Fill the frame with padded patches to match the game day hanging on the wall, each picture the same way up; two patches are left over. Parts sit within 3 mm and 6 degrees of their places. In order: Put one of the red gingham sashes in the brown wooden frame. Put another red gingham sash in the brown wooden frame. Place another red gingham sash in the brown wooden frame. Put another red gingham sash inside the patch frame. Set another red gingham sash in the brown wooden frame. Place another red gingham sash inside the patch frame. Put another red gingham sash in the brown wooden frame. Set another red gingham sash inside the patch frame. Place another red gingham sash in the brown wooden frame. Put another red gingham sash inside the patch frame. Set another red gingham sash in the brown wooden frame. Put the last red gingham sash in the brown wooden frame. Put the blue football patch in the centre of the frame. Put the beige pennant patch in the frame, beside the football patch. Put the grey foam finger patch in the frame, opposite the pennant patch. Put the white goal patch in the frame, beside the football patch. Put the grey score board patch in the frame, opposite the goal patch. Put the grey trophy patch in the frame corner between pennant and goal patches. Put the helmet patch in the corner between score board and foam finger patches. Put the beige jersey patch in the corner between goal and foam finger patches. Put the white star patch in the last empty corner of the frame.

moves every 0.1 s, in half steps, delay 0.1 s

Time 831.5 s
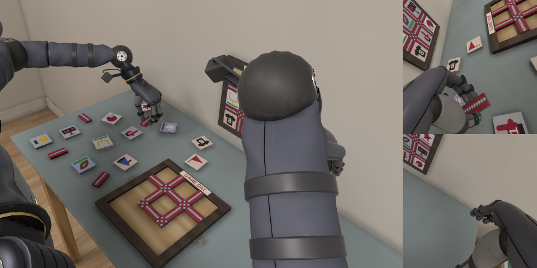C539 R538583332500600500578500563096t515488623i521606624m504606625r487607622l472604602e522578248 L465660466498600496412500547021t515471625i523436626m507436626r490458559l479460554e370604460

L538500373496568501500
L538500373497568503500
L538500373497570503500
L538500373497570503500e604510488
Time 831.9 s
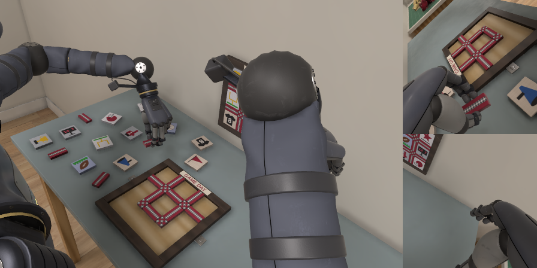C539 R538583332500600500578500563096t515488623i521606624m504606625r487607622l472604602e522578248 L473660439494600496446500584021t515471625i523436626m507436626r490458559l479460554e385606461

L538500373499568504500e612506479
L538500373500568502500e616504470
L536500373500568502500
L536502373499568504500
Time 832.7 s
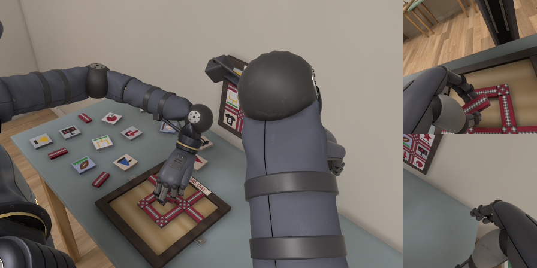C539 R538583332500600500578500563096t515488623i521606624m504606625r487607622l472604602e522578248 L488661385489599505544500590021t515471625i523436626m507436626r490458559l479460554e435610441

L525526411502548500500
L515528444500532500500
L507528471500516500500
L503518488500506500500
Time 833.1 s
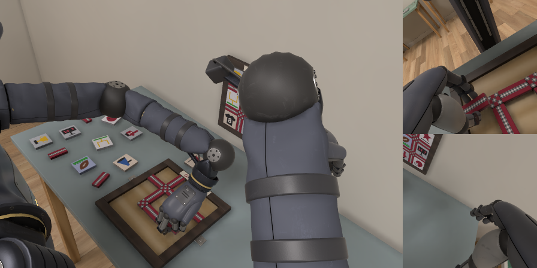C539 R538583331500600500578500563096t515488623i521606624m504606625r487607622l472604602e522578248 L493666369490599509569500572021t515471625i523436626m507436626r490458559l479460554e452611422

hold
hold
Li500503499m499504498
L500500502
L500508502498500500500
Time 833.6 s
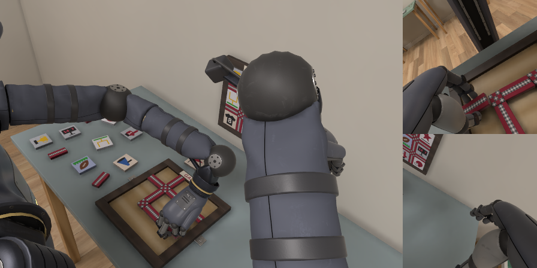C539 R538583332500600500578500563096t515488623i521606624m504606625r487607622l472604602e522578248 L493668368490599509570500571021t515471625i523436626m507436626r490458559l479460554e453612420

L500514502496498499500
L500512500
L502506499
L500504500495500495500
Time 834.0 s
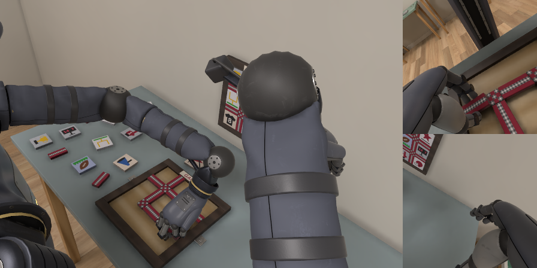C539 R538583332500600500578500563096t515488623i521606624m504606625r487607622l472604602e522578248 L493670368491599507570501572020t515471625i524436625m506436625r490458559l479460554e452614420

L498506501489500487500
L495508503487500487500
L495506503488500489500
hold
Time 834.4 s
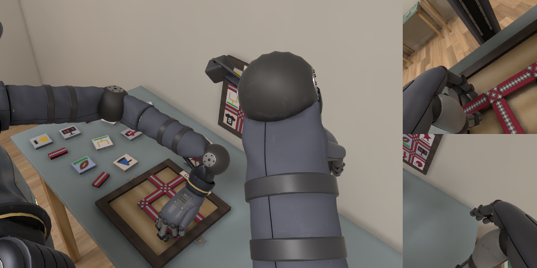C539 R538583332500600500578500563096t515488623i521606624m504606625r487607622l472604602e522578248 L493671368496600502570501572020t515472625i524436625m506436625r490458559l479460554e449616424

L500500500499500498500
L500500500
hold
hold
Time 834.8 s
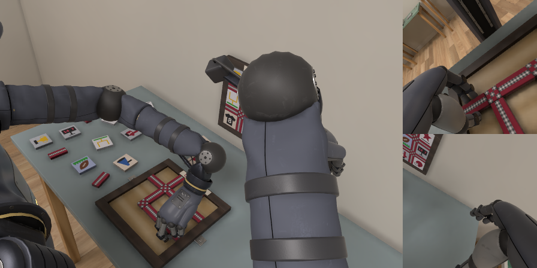C539 R538583332500600500578500563096t515488623i521606624m504606625r487607622l472604602e522578248 L493672368500600498570501572020t515472625i524436625m506436625r490458559l479460554e448617425

hold
Lt500497499i500501500m500501500
Lt501500500i500501500m500501500
Lt500502500i500498500m500499500
Lt500503500i500497500m500497500
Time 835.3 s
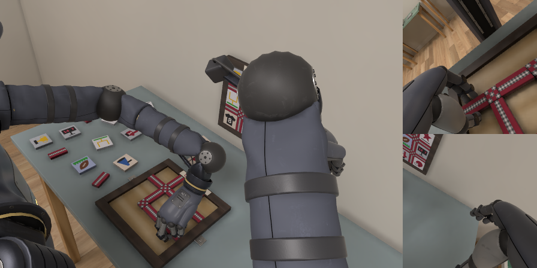C539 R538583332500600500578500563096t515488623i521606624m504606625r487607622l472604602e522578248 L493672368500600498570501572022t515472625i524436626m506436625r490458559l479460554e448617425

L500494500t500504500i500495500m500496500
L500486500t500507500i500492500m500492500r500500502l500500501
L498474501500502500500t500508500i500492500m500491500r500502503l500501503e503480505
L492464506500506500500t500506500i500494500r500502503l501502503
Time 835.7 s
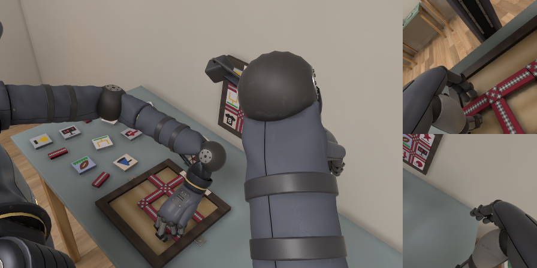C539 R538583332500600500578500563096t515488623i521606624m504606625r487607622l472604602e522578248 L493671368500600498570501572031t515477625i524431626m506431625r490458560l478460554e448616426

L470462524500518500500r500501503l501502503
L443468542500532500500t500501500l500500502
L424478560500546500500r500500502l500500502
L412490567502554500500r500500502e457484551
